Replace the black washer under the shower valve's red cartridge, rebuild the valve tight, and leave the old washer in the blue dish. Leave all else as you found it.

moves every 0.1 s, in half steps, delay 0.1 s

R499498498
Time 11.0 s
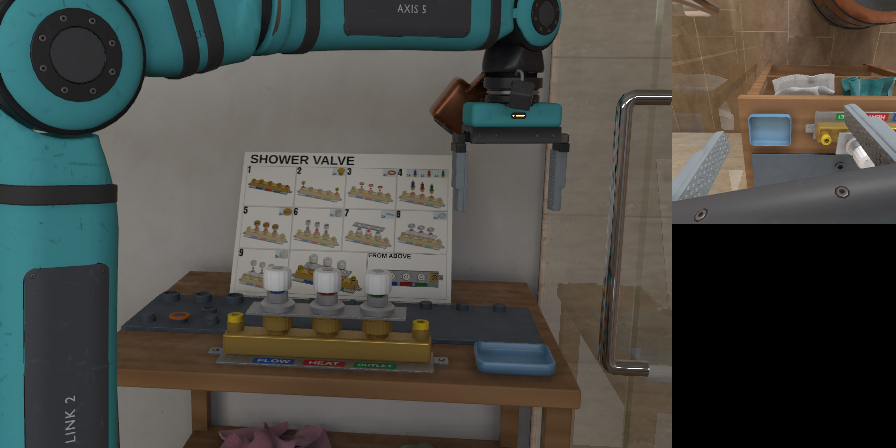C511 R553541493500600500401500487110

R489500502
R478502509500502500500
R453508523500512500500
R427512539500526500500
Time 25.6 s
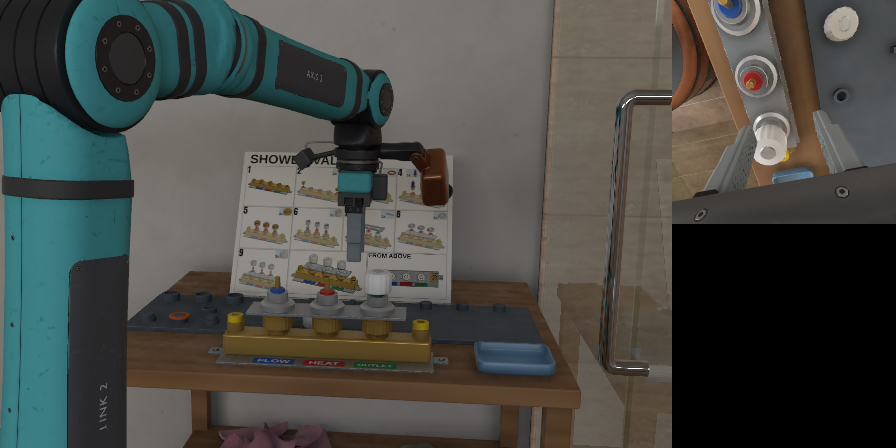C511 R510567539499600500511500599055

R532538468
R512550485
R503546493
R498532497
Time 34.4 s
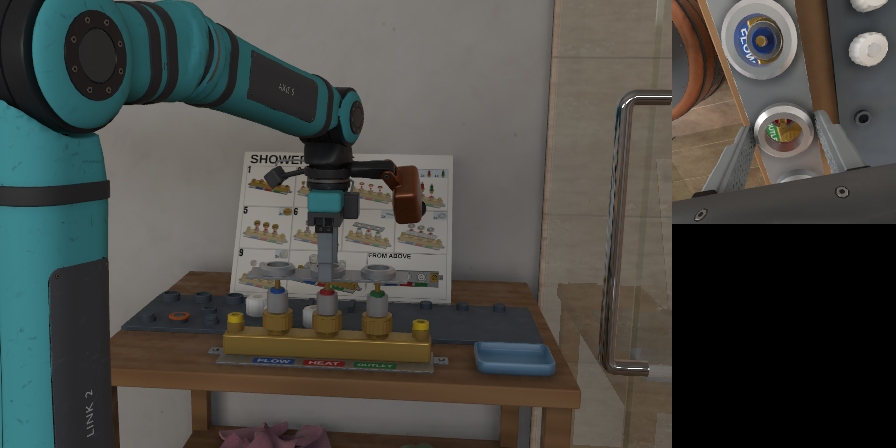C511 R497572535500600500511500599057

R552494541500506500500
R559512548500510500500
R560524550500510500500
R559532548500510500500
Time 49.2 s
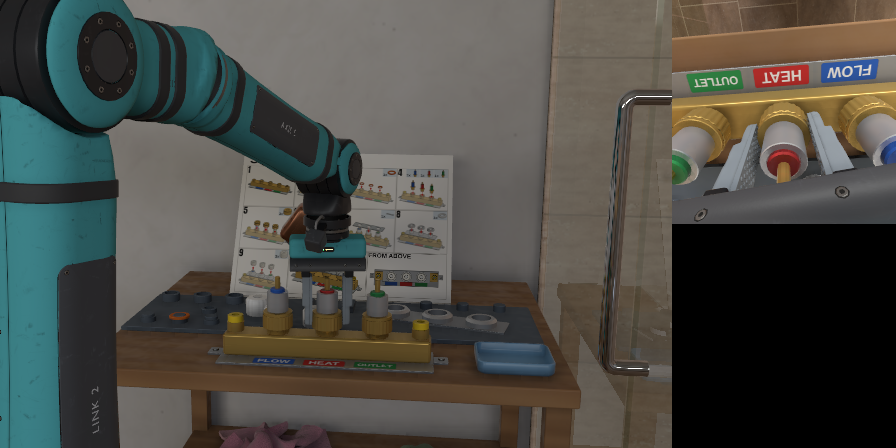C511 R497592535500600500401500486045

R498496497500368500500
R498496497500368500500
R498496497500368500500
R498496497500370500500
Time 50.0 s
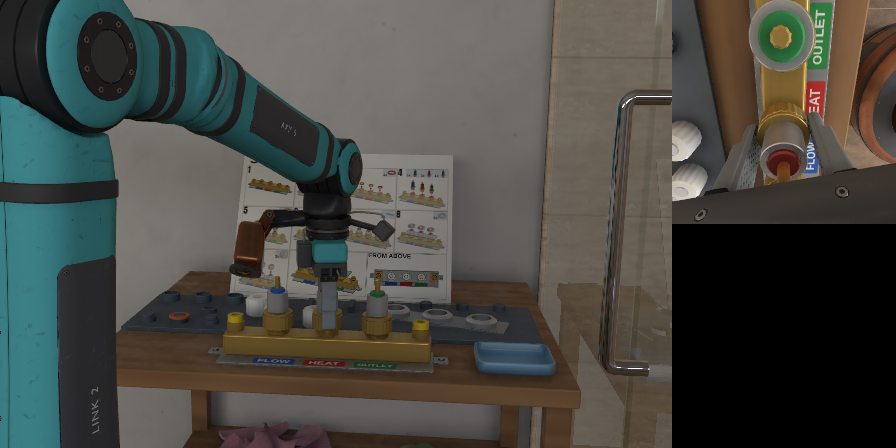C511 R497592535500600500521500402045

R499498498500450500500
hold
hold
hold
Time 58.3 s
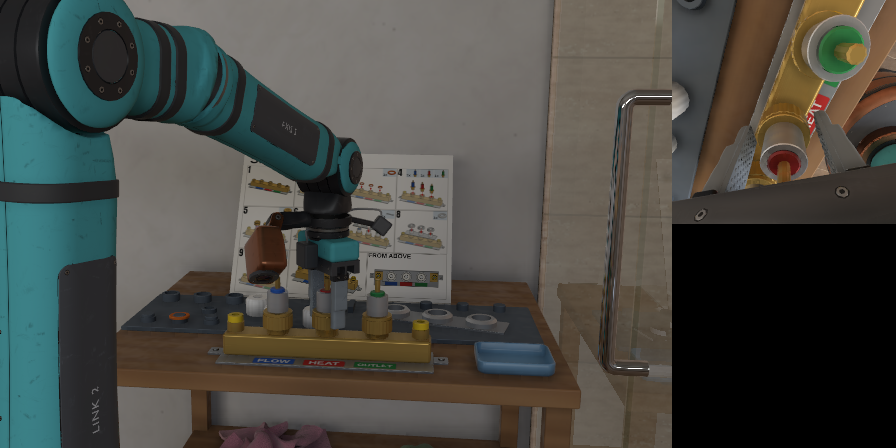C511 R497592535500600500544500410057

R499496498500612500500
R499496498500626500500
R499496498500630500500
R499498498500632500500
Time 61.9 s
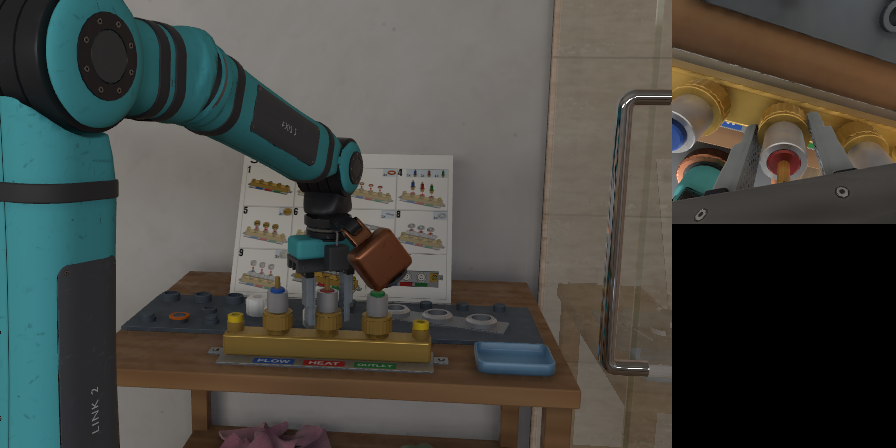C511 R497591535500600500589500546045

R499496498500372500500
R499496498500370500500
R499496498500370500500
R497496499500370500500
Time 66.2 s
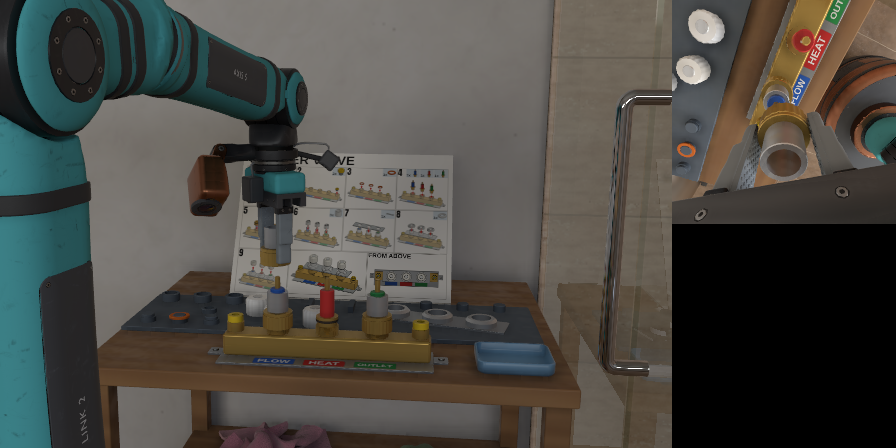C511 R475568535501600500550499413045

R392528497
R398544496
R408558497
R421574495
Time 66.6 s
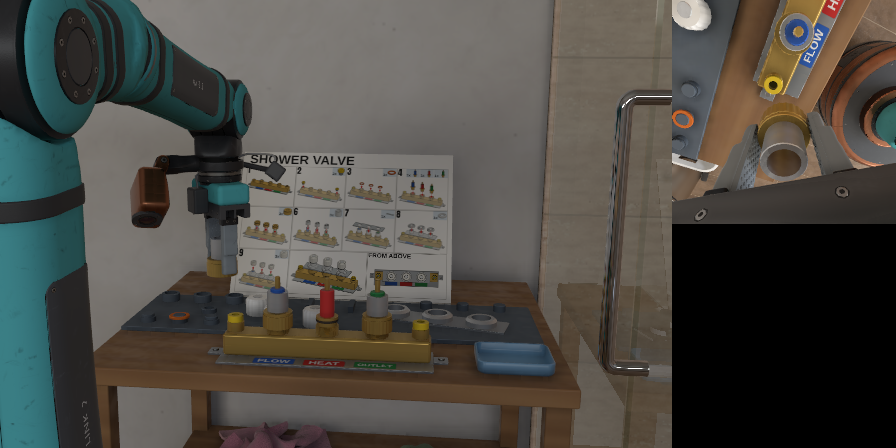C511 R456573534501600500550499413045

R435584498
R452594499
R467598497
R482588497
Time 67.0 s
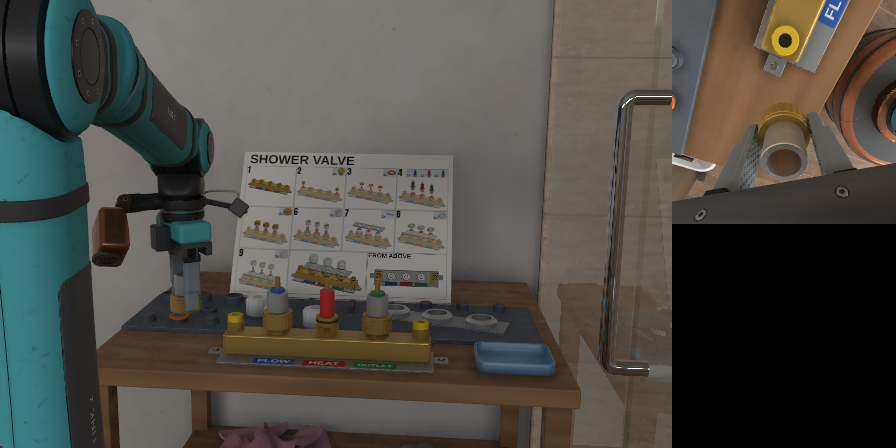C511 R443587534501600500550499413045

R491572496
R496548498
R499530498
R501514497
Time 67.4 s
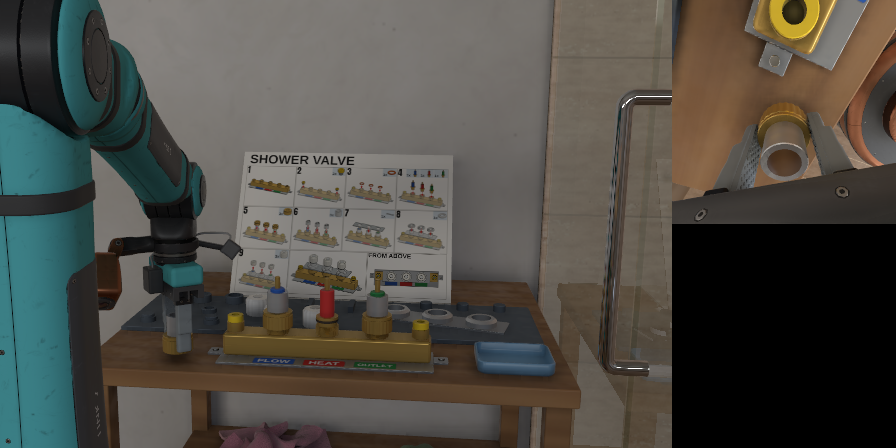C511 R441602534500600500550500414045

hold
hold
hold
R500498500500500500510
hold
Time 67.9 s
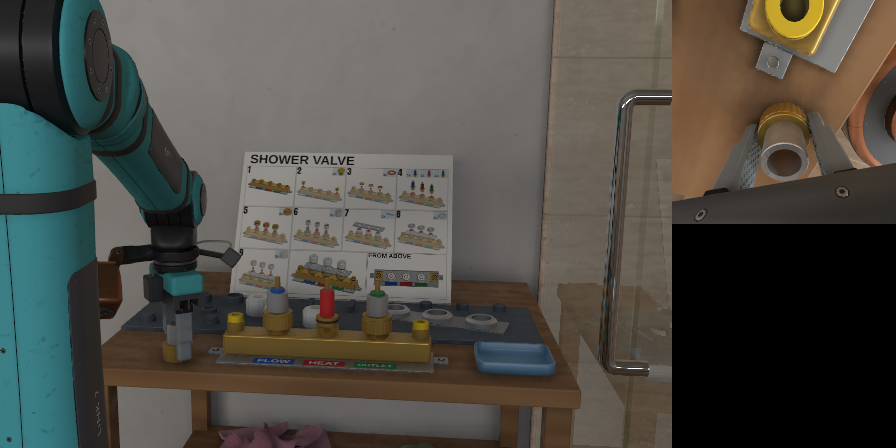C511 R441604533500600500550500414045

hold
hold
R501494497
R501488497
R499476498
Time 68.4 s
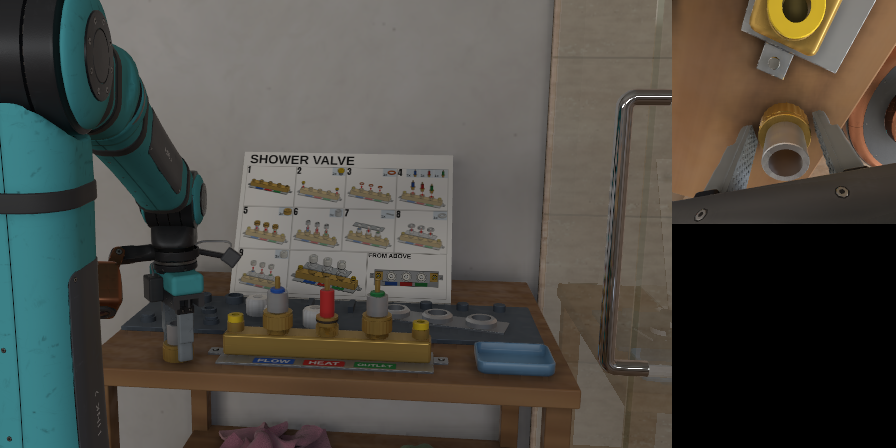C511 R441604534500600500550500414055

R499460498
R501442497
R503424498
R519414500
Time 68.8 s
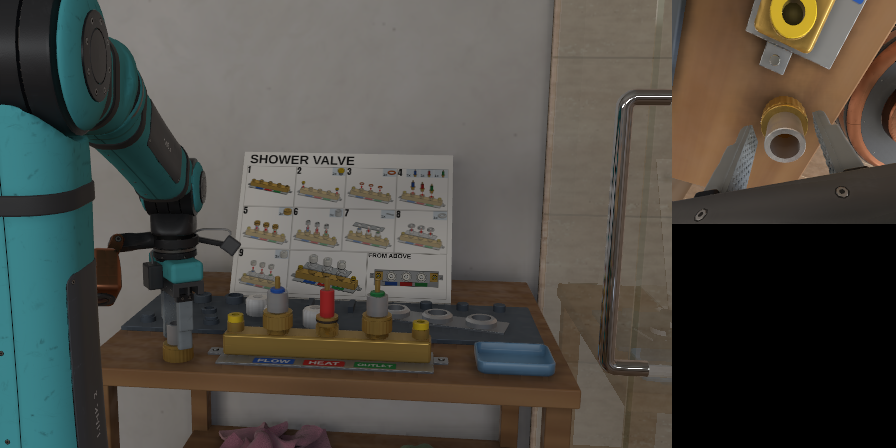C511 R441598533500600500550499414055

R549414500500504500500
R585422500500508500500
R614430501500512500500
R630440501500514500500
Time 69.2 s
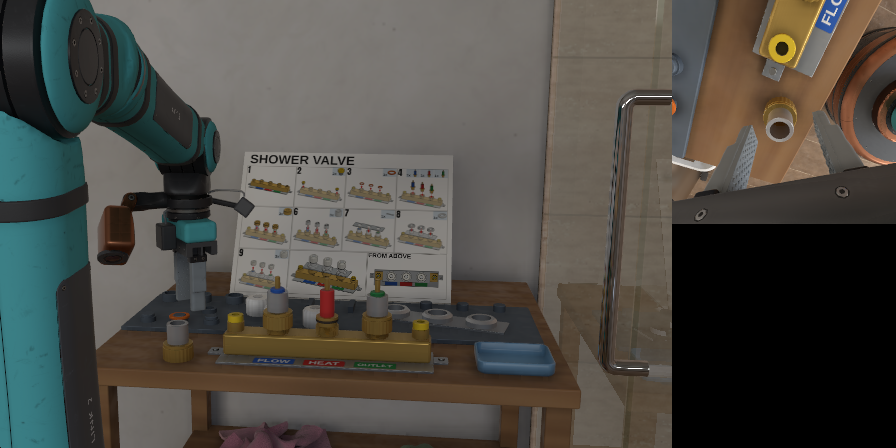C511 R448583534500600500549500413055

R642448500500514500500
R645454501501514497500
R648462502501514497500
R638476501501514497500
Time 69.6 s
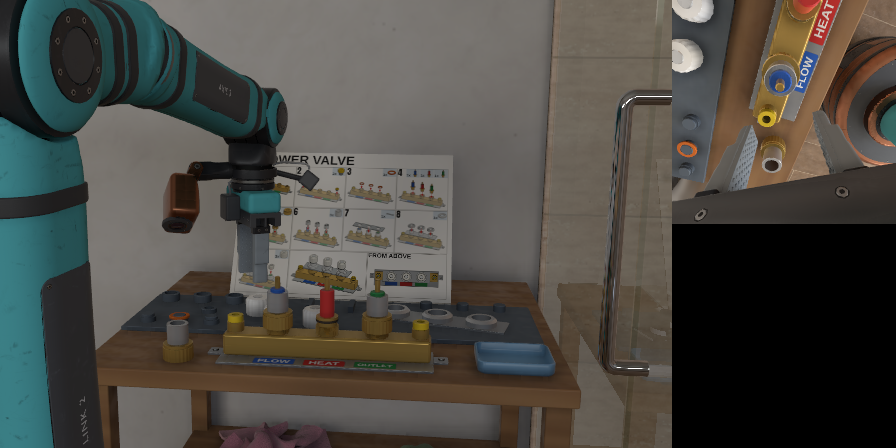C511 R473573534499600500541500409055

R618494499499510498500
R584520499499506498500
R547546499
R519564497
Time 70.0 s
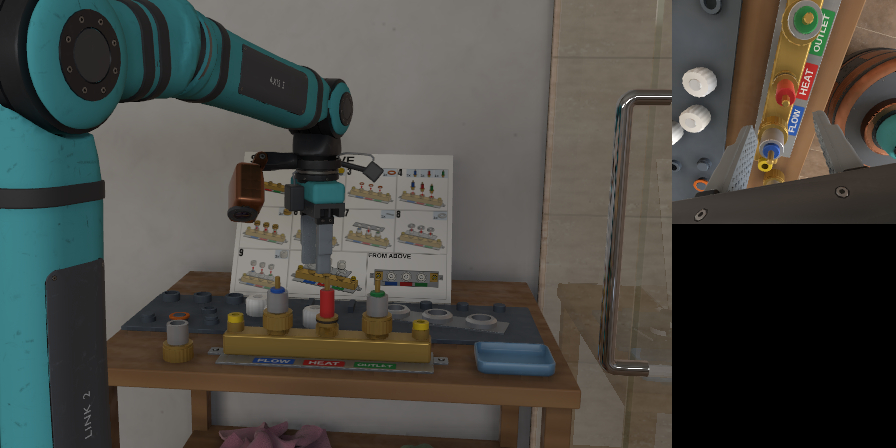C511 R494571535499600500535500406055

R503566498
R501552497
R499536498
R499520498
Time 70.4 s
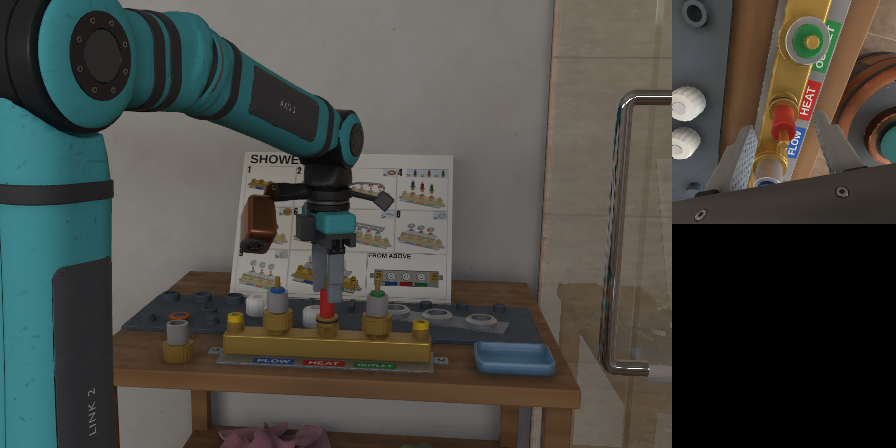C511 R497583535500600499535500406055

hold
hold
hold
R499498498500500500461
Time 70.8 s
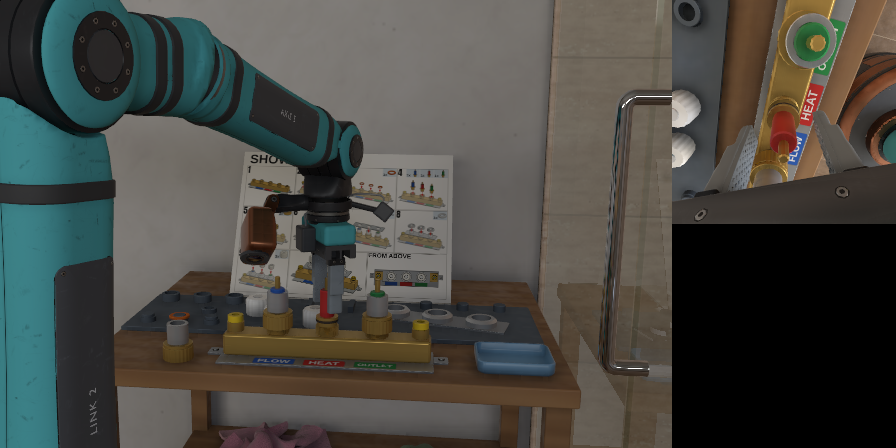C511 R497586535500600500535500406055

hold
hold
hold
hold
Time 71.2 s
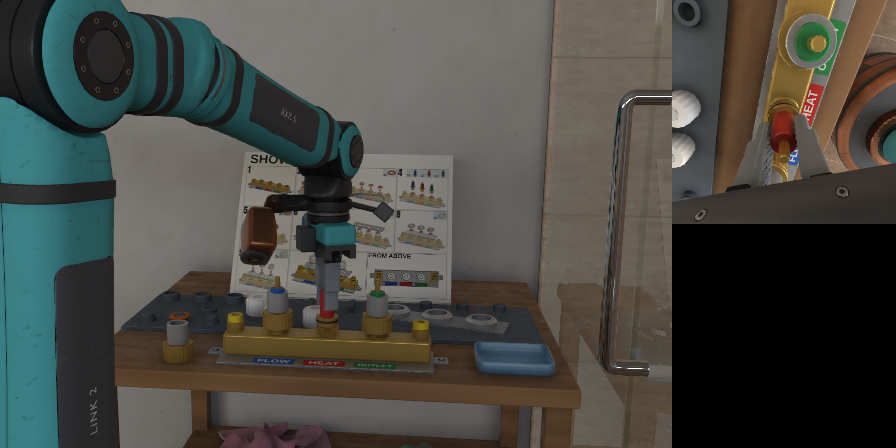C511 R497586535500600499535500406021

hold
R499496498502500499494
R499492498
R499484498
R499470498
R497458499
R500448504500502500500
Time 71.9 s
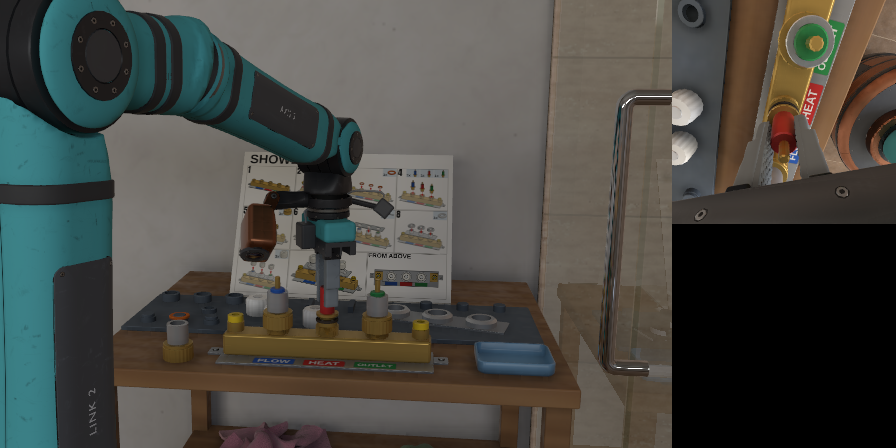C511 R497584535500600500535500406021

R502446515
R509466537500506500500
R517494560500510500500
R523528585500516500500
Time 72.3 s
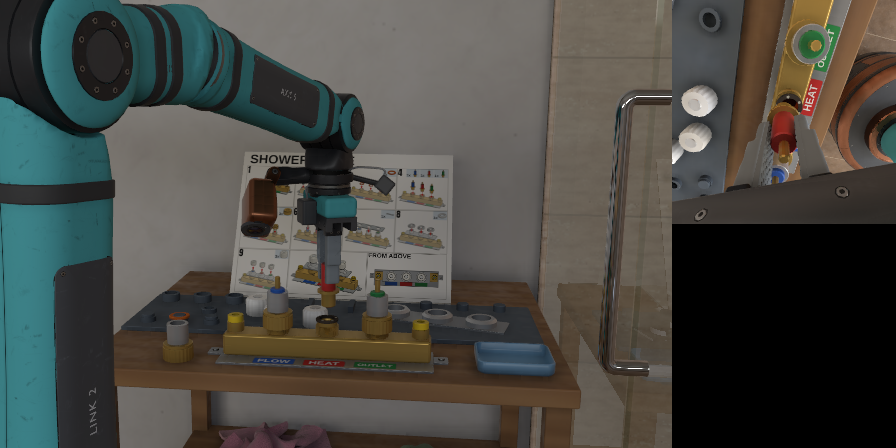C511 R498575538500600500533500406021

R527550599500518500500
R525560596502518499500
R523560582502516499500
R515552557502512499500
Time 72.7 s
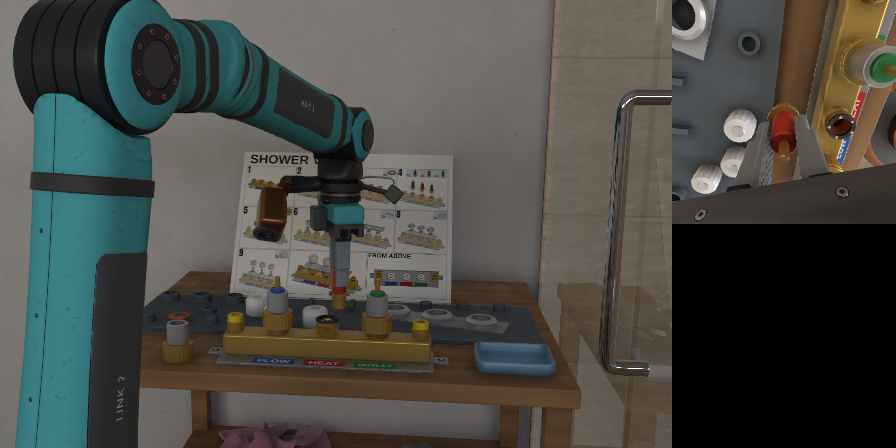C511 R502583554500600499523499403021

R510544534
R502532515
R500520504
hold
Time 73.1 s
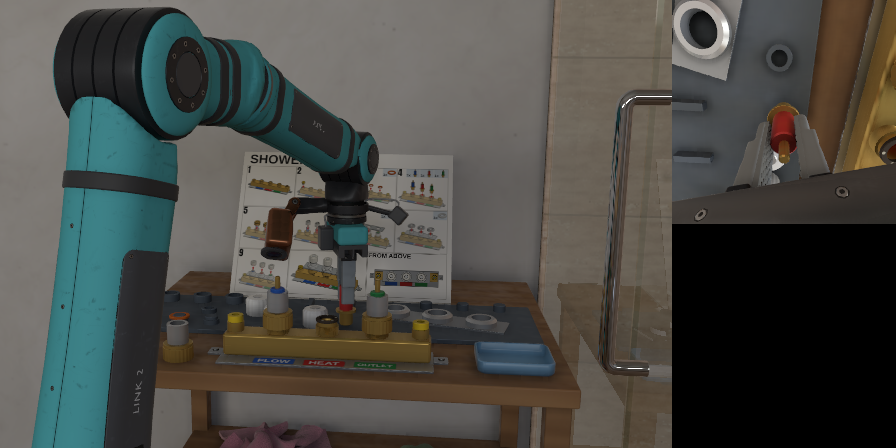C511 R504592563500600500518500402021

R499502498
hold
hold
R499498498500500500524
hold
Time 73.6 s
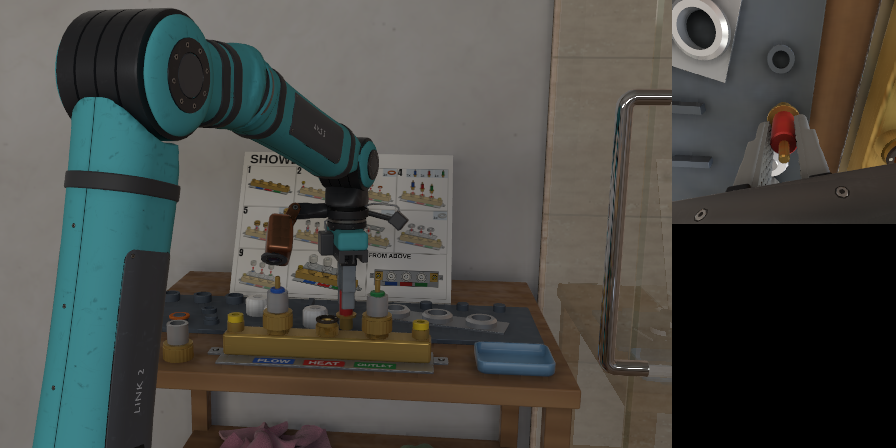C511 R504593563500600500518500402021

hold
hold
R499494498
R499488498
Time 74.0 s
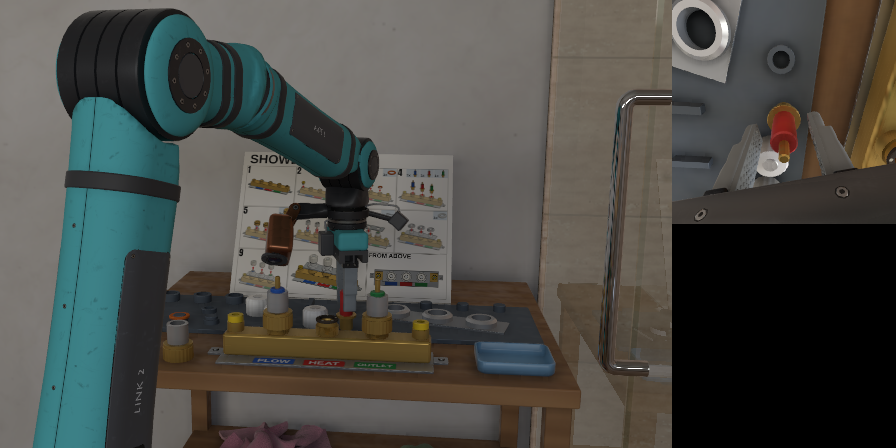C511 R505594563500600500518500402045

R499476498
R498462497
R498444497
R498428497
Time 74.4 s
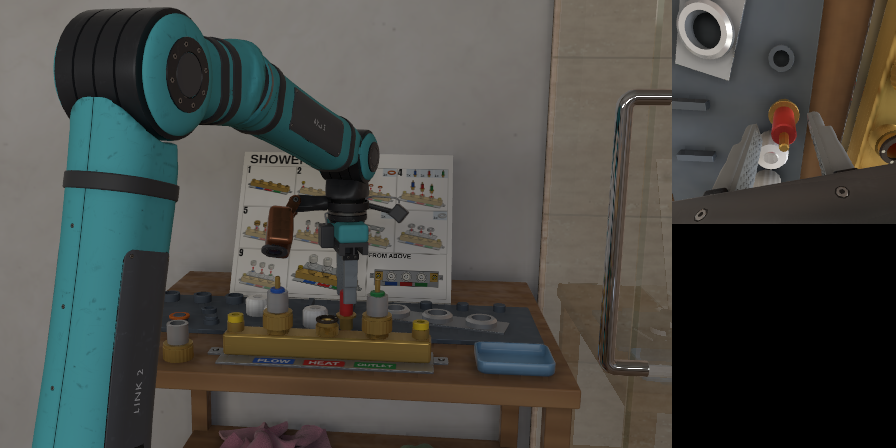C511 R505589563500600500518500402045

R494426487
R489442467
R481470436
R474502406
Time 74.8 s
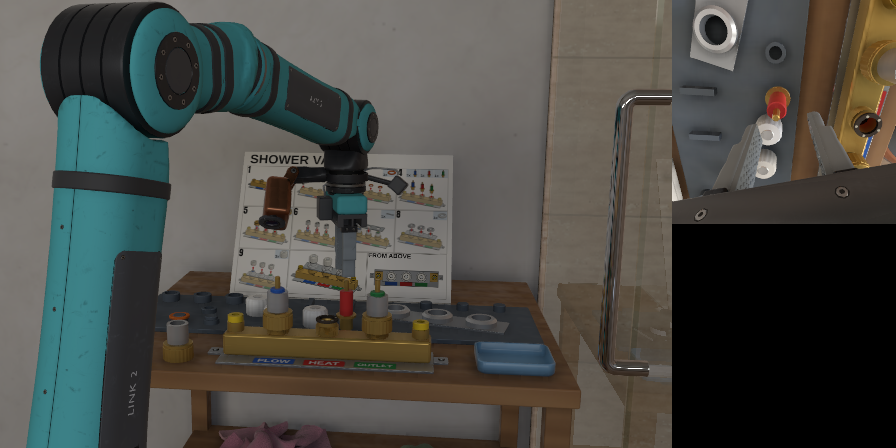C511 R503578560500600500518500402045

R468526390
R467542391
R474546410
R482546438
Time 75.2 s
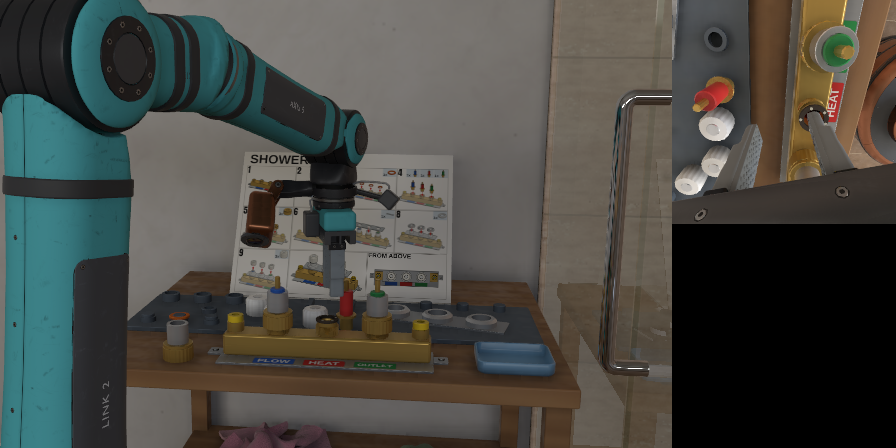C511 R498583541500600500518500402045

R489538464
R494528483
R497518492
hold
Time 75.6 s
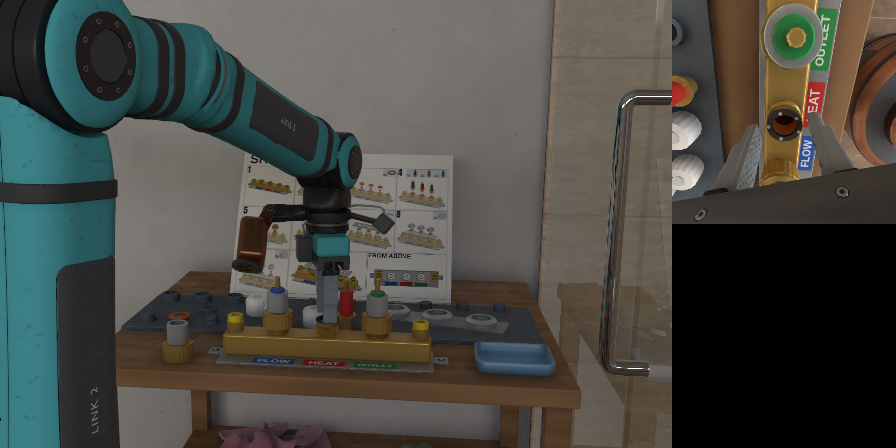C511 R497590535500600500518500402045

hold
hold
R499496498500500500485
hold
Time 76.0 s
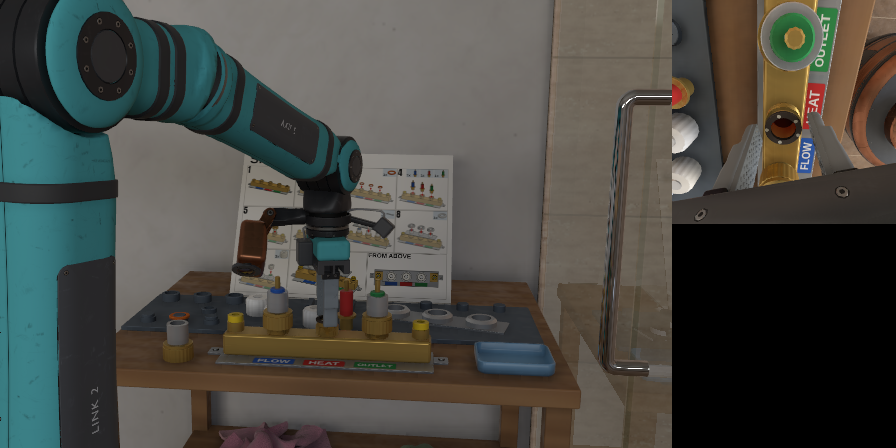C511 R497591535500600500518500402043

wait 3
R499492498
R499486498
R499470498500502500500
R499456498500504500500
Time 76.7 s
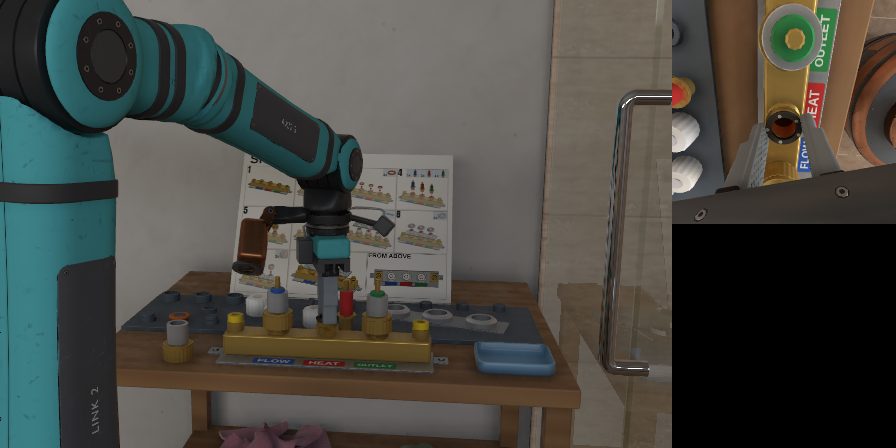C511 R497590535500600500518500402032

R508430497500510500500
R517410497500520500500
R536404494500530500500
R554414492500540500500
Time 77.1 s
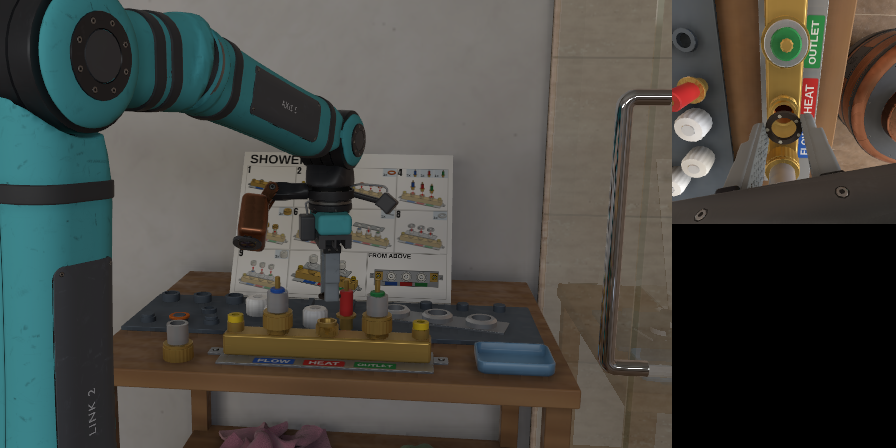C511 R498579535500600500512500401032

R578442489500546500500
R596468487500552500500
R609498486500556500500
R614518485501558497500
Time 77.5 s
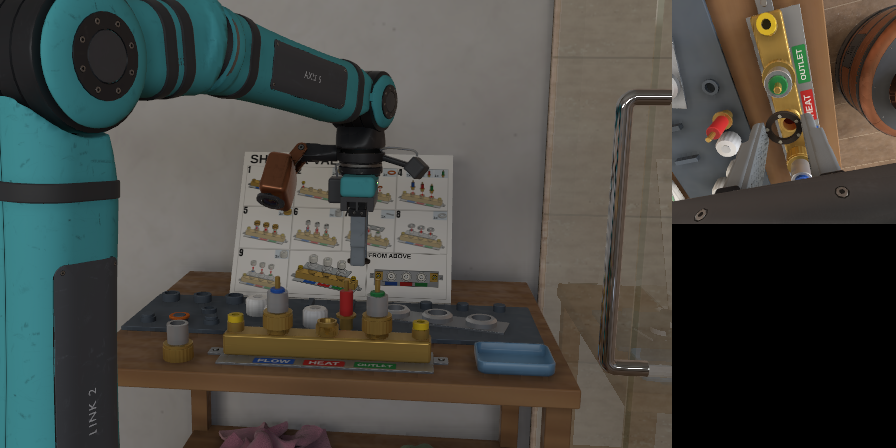C511 R511568534499600500485500401032

R615534484501558497500
R614542485501558497500
R614544485499558498500
R612546486499558498500
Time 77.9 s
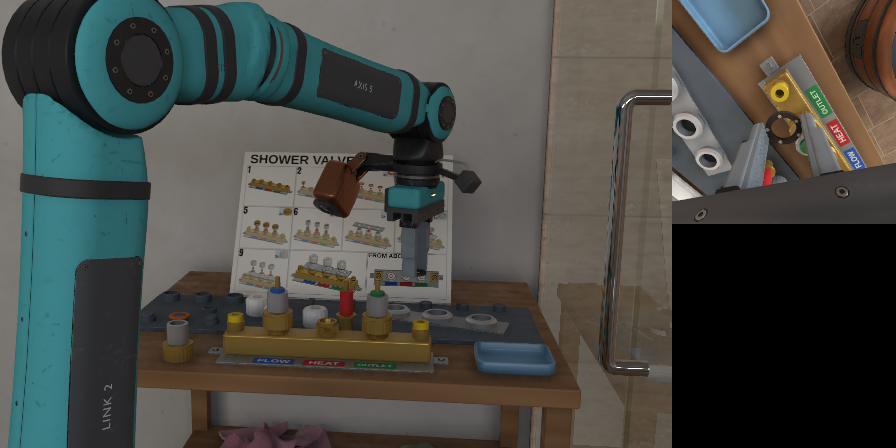C511 R532573532500600500451500413032

R612550486499558498500
R609554486502556499500
R600560486502546499500
R589562487501534497500
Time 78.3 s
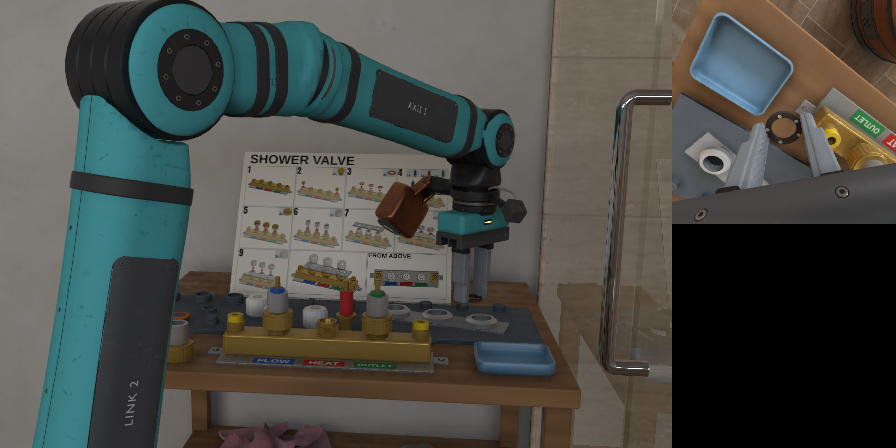C511 R552582530499600500423499436032

R563556491499520498500
R536544494
R514524496
hold
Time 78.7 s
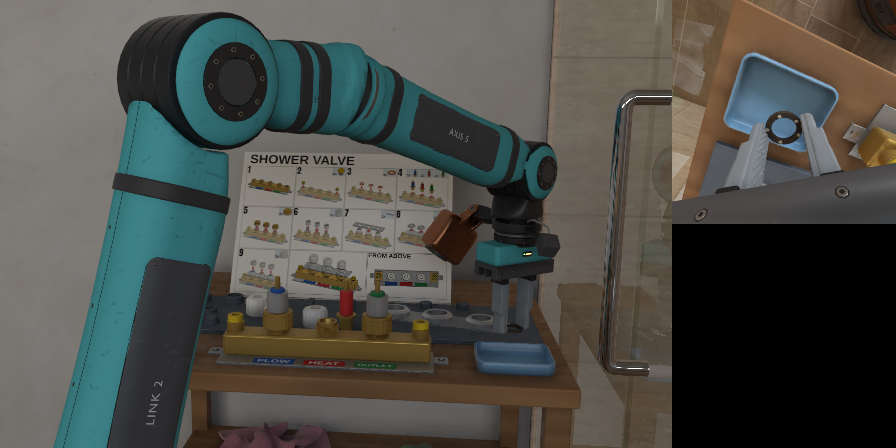C511 R565593528499600500414499450032

R499500498
R497498499
hold
hold
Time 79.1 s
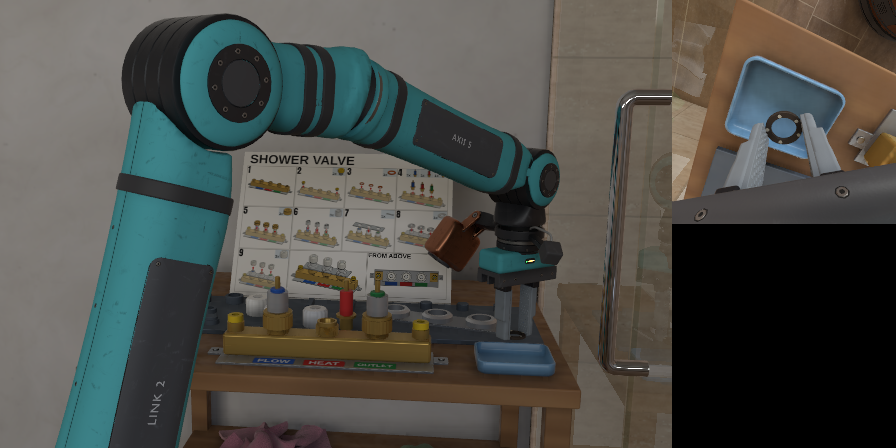C511 R566594528500600500414500450032

hold
R500510496
R500524496
R500538496
R499542498
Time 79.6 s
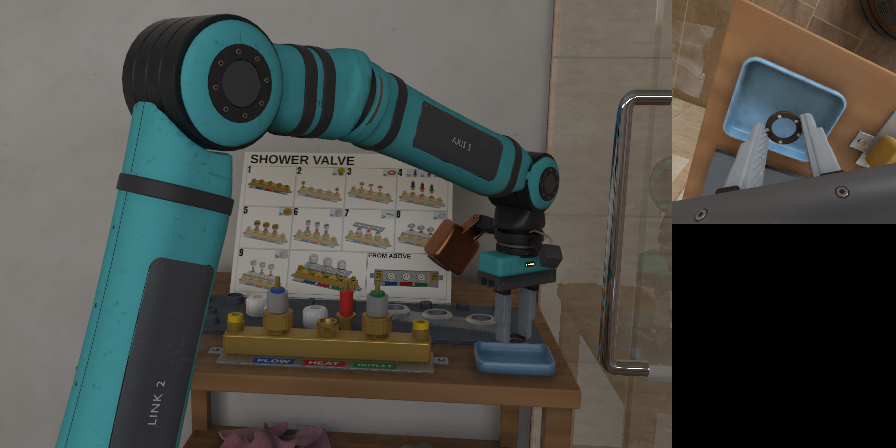C511 R566596528500600500414500449032

R499536498
R499524498
R499510498
hold
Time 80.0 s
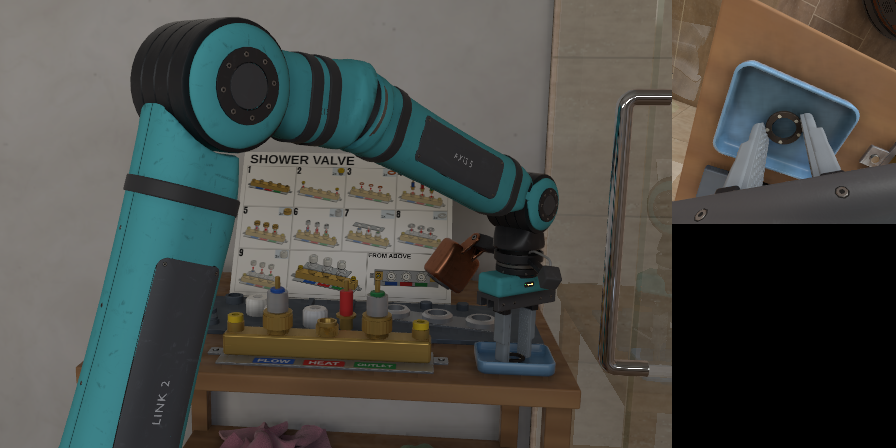C511 R566603528500600500414500449032

hold
hold
R499498498502500499513
hold
hold
